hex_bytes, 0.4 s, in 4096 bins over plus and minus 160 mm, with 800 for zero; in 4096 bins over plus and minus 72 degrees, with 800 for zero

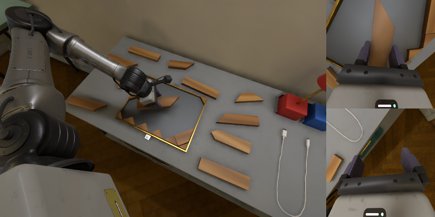R 427 486 -237, 44 88 20, 42 0 -91, 94. L -27 563 321, 44 90 4, 8 0 -100, 48. Base. Head 56 63. Camera 651, 0 89 45, 100 0 0

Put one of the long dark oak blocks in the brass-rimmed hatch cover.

800800800800800800000B7FBD29D887F8026FB93E800800800800800
